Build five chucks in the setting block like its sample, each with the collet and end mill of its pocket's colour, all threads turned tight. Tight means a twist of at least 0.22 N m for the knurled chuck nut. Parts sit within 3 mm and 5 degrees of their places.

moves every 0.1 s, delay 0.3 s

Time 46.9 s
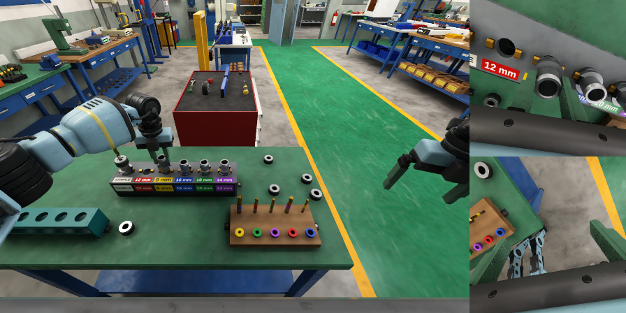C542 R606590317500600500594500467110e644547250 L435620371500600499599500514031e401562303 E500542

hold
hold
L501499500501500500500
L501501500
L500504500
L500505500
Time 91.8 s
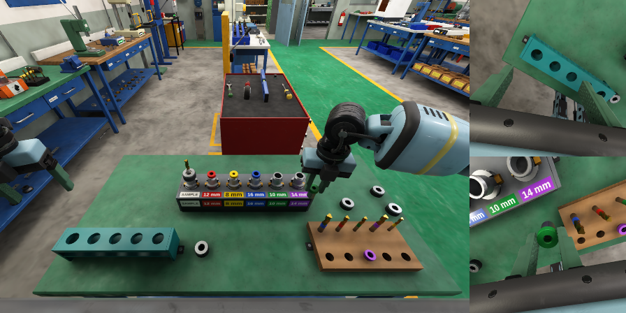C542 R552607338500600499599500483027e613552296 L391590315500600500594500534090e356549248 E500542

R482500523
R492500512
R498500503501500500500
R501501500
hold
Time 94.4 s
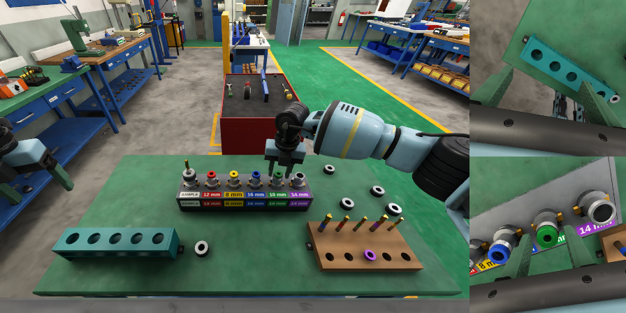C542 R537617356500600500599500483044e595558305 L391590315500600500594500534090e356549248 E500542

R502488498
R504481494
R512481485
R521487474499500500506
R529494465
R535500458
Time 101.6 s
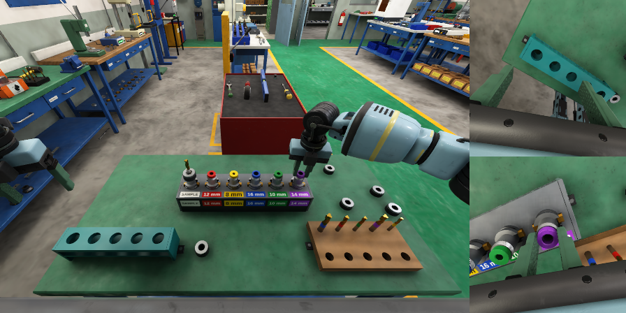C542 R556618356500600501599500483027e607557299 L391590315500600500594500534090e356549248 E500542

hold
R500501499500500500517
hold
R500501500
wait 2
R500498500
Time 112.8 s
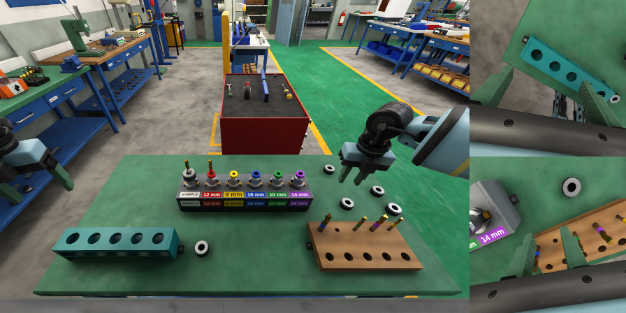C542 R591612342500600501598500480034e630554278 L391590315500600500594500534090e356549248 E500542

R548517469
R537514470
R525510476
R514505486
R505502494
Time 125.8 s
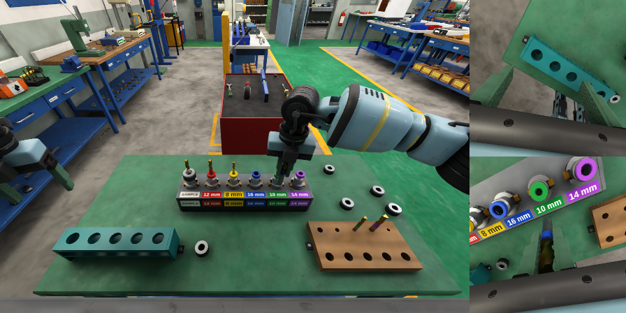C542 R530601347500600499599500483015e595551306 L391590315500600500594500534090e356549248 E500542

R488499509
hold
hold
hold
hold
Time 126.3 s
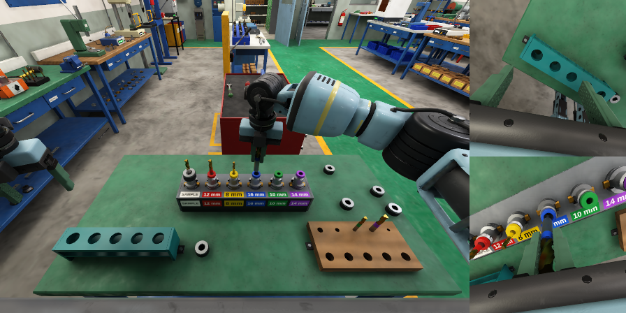C542 R518600355500600499599500483015e580550310 L391590315500600500594500534090e356549248 E500542

hold
R501505499
R502509499
R501511500
R500511500
R500514500
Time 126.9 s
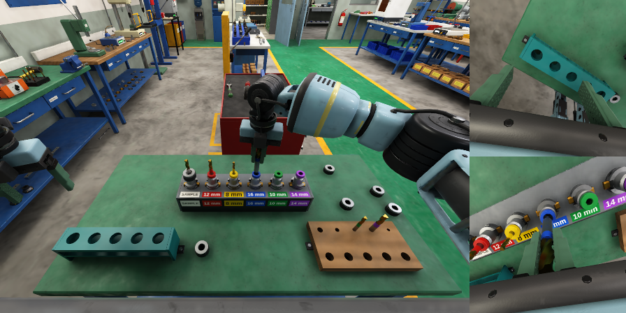C542 R518601355500600500599500483015e581550310 L391590315500600500594500534090e356549248 E500542

R500518499500500499500
R500519500
R500517500
R500512499
R500509499
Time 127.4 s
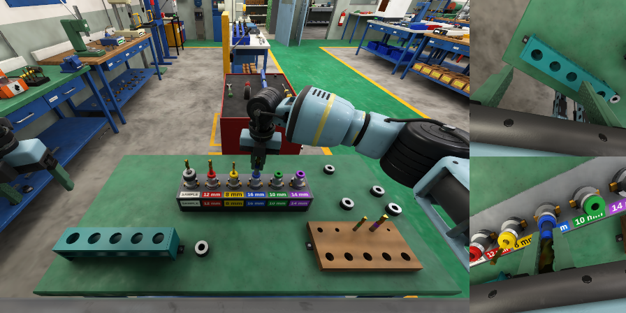C542 R518609355500600500598500483015e581554310 L391590315500600500594500534090e356549248 E500542

hold
hold
hold
R501502500500500500517
hold
hold
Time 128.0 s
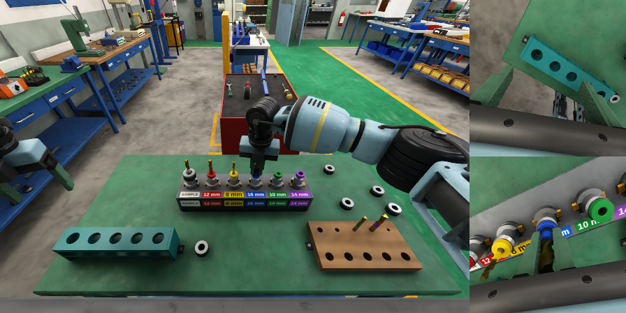C542 R518614355501600500598499483015e580557310 L391590315500600500594500534090e356549248 E500542

R500499500
R500498500
R500497500
R500490500
R499478500
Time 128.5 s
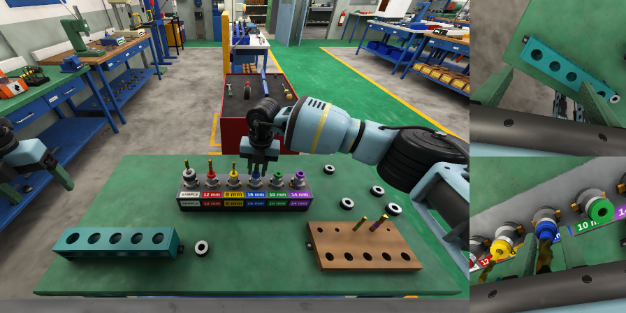C542 R518615355501600500599499483032e581557310 L391590315500600500594500534090e356549248 E500542

R500465500
R501456499
R506459495
R513472490
R525489483500500500504
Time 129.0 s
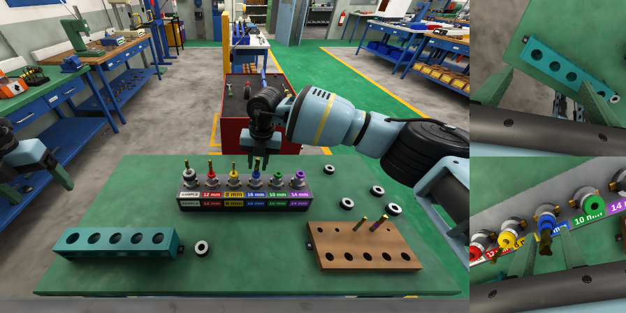C542 R518605355501600500599500483032e581552310 L391590315500600500594500534090e356549248 E500542

R537504475
R545515471
R549522470499500500500
R551526471
R551528473
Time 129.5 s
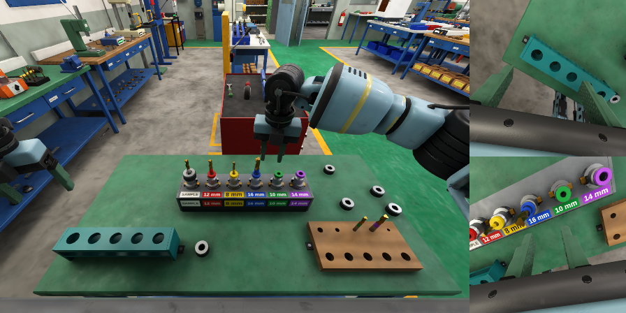C542 R529594348501600501599500483036e594547306 L391590315500600500594500534090e356549248 E500542

R551528475
R553527476e541506460
R554525478
R555523481
R555521484
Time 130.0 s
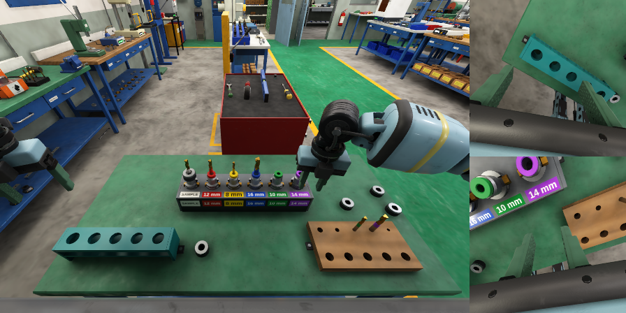C542 R557608333501600501599499483036e620554289 L391590315500600500594500534090e356549248 E500542

R555518487
R547514491
R535509494
R520504497
R508502499
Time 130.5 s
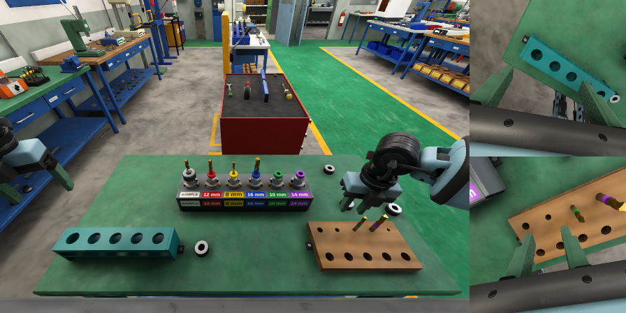C542 R587620323501600500599499483036e638556266 L391590315500600500594500534090e356549248 E500542

hold
hold
hold
R499510501
R499521500500500501500
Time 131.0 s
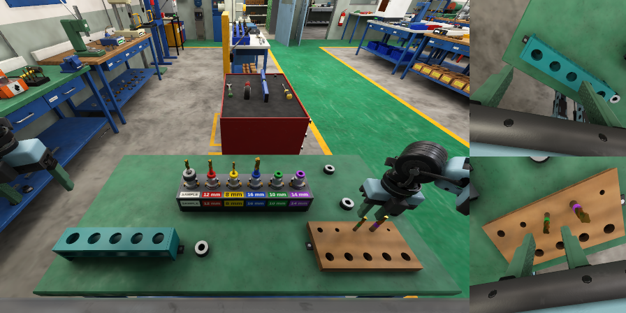C542 R597622321501600500599499483036e641556258 L391590315500600500594500534090e356549248 E500542

R499528500
R500529500
R500524500
R500517500500500500464
R500508500
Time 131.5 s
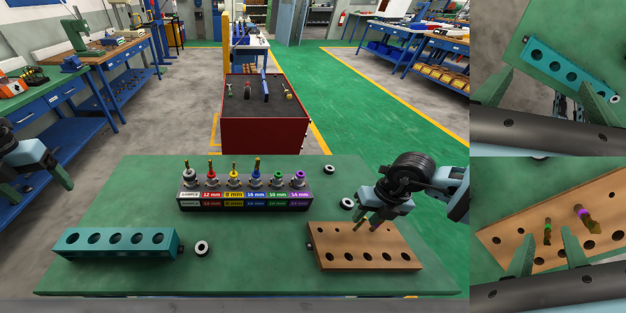C542 R597633321500600500598500483036e640559260 L391590315500600500594500534090e356549248 E500542

hold
hold
hold
R500500500
hold
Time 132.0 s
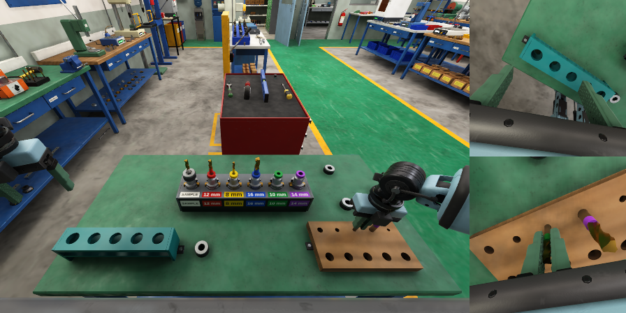C542 R597638321500600500599500483009e639560261 L391590315500600500594500534090e356549248 E500542

hold
R500499500
hold
R500496500
R500485500
R499473501e503488497
R495462503
R489456507
R476458514
R464463521
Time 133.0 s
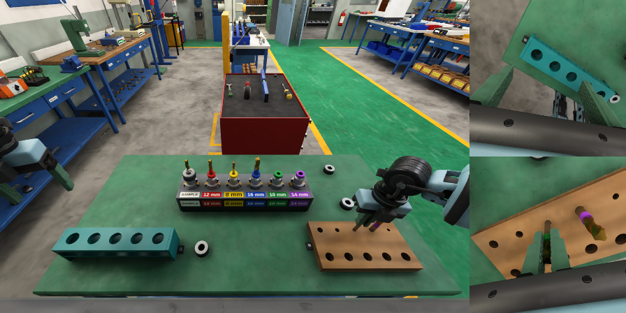C542 R597631321500600500598500483009e640558260 L391590315500600500594500534090e356549248 E500542

R456470526
R452475529
R450480530e466493546
R449484530
R448486530
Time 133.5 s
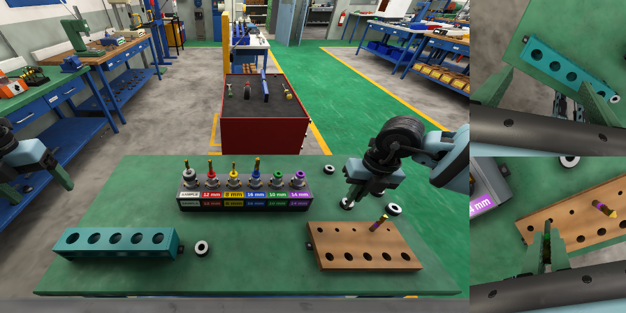C542 R582610330500600500599500483009e634554273 L391590315500600500594500534090e356549248 E500542

R448489530
R450491530
R454493527501500500500
R465496521
R478498514
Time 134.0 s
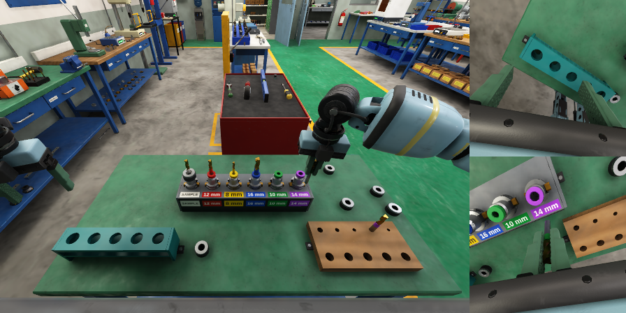C542 R554602346500600499599500483009e612551296 L391590315500600500594500534090e356549248 E500542

R490500507
hold
hold
hold
R500504499
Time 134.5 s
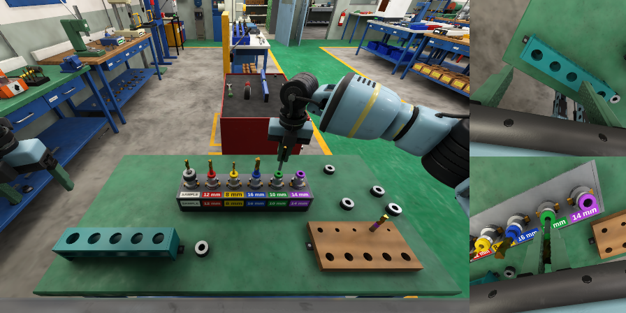C542 R537600356500600500598500483009e595550306 L391590315500600500594500534090e356549248 E500542

R500509498
R501511498
R501511499
R500514500
R500518499500500499500
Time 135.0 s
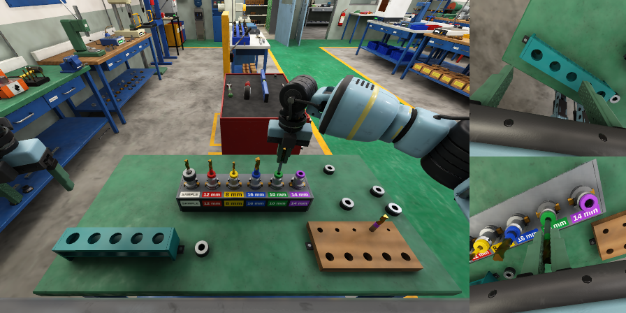C542 R537602355500600500599500483009e596551305 L391590315500600500594500534090e356549248 E500542

R500519500
R500517500
R500513499
R500509499
hold
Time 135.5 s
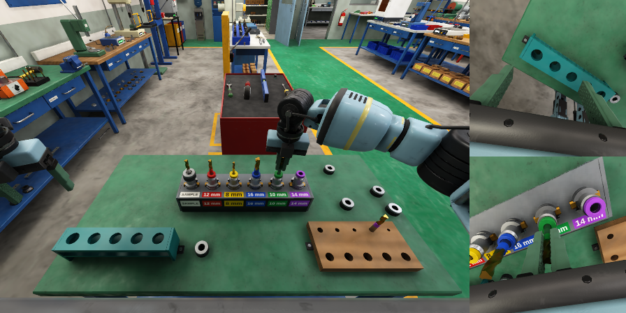C542 R537610355500600500598500483009e596555305 L391590315500600500594500534090e356549248 E500542

hold
hold
R500501500499500500517
hold
R500501500500500500500
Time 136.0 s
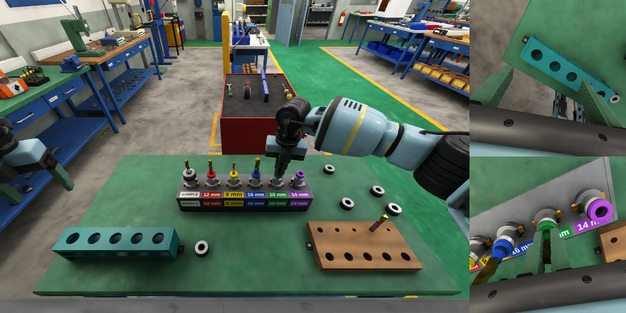C542 R537614355501600500598500483009e596557305 L391590315500600500594500534090e356549248 E500542

hold
R500499500
R500498500
R500490500
R500477500
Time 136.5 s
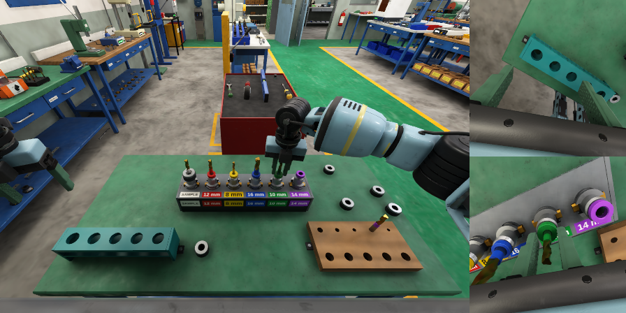C542 R537614355501600500598499483026e595557305 L391590315500600500594500534090e356549248 E500542

R502468499
R504465498
R512471494
R525483488
R540497482500500500514e538496479
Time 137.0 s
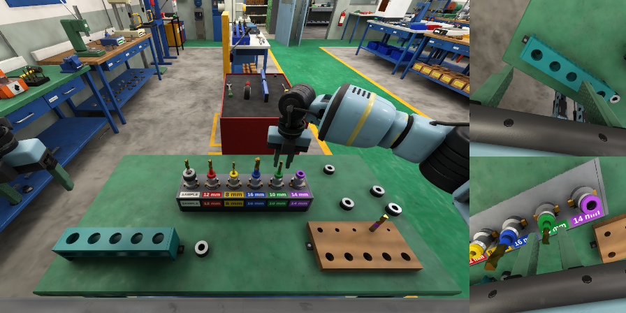C542 R538602355500600500598500483026e597551305 L391590315500600500594500534090e356549248 E500542

R551506476
R556512474
R557516473499500500500
R555518474
R554520474
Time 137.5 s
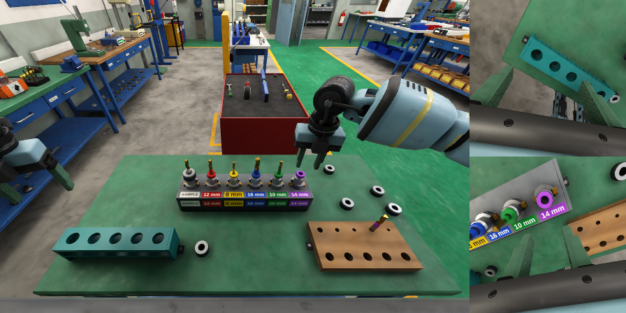C542 R560600345500600501599500483040e617550292 L391590315500600500594500534090e356549248 E500542

R554521474
R555522474
R553522475
R550522477
R542519481
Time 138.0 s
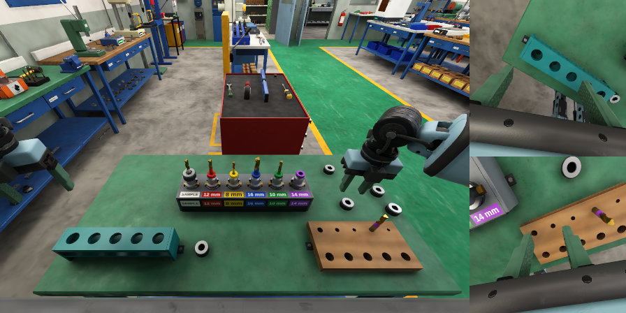C542 R588610332500600500599500483040e633553273 L391590315500600500594500534090e356549248 E500542

R531515486
R518509492
hold
hold
hold
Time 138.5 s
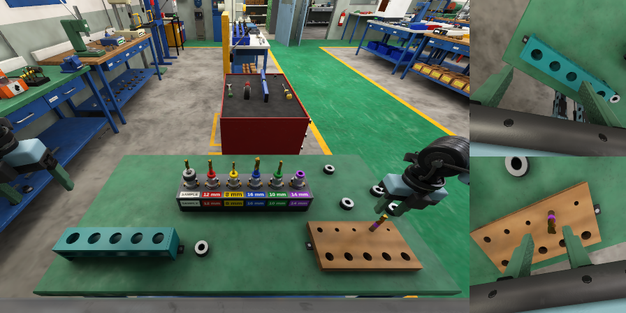C542 R610620321500600500599500483040e643554253 L391590315500600500594500534090e356549248 E500542

R500500500
R500502500
R500512499
R499523499
R500531499
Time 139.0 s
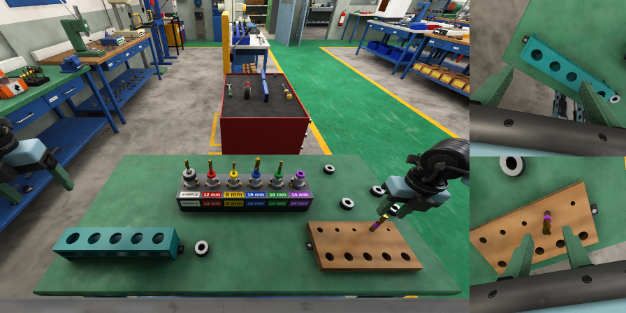C542 R611620321500600500599500483040e643554252 L391590315500600500594500534090e356549248 E500542

R500534500
R500528500e498504506
R500519500500500501467
R500508501
hold
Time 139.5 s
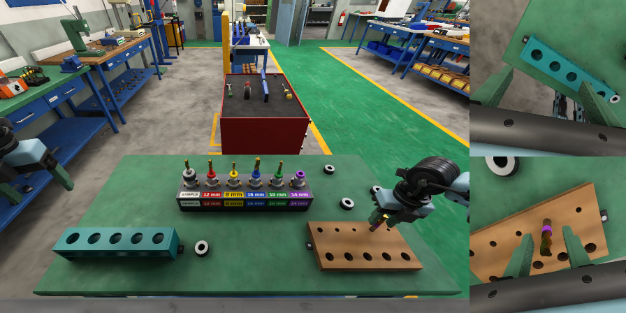C542 R610635321500600499598499483040e642557254 L391590315500600500594500534090e356549248 E500542

hold
hold
hold
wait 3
R500499500
R500496500
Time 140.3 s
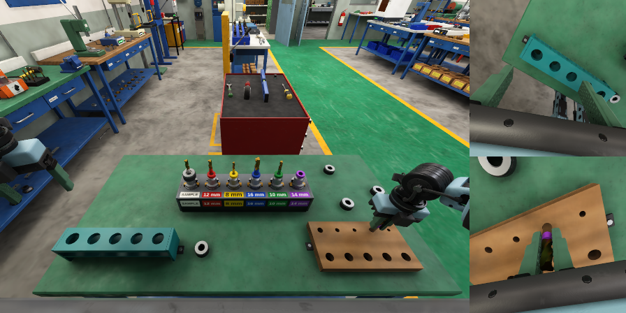C542 R611638321500600500598500483013e642558255 L391590315500600500594500534090e356549248 E500542

R500486500
R499474500
R496462502
R491457506
R479457514
R468462520
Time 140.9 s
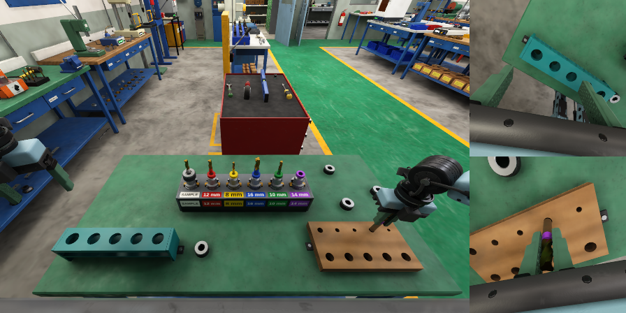C542 R610630321500600500598500483013e642556253 L391590315500600500594500534090e356549248 E500542

R460469526500500499500
R456475529e479494543
R453480530
R452482531
R452487530
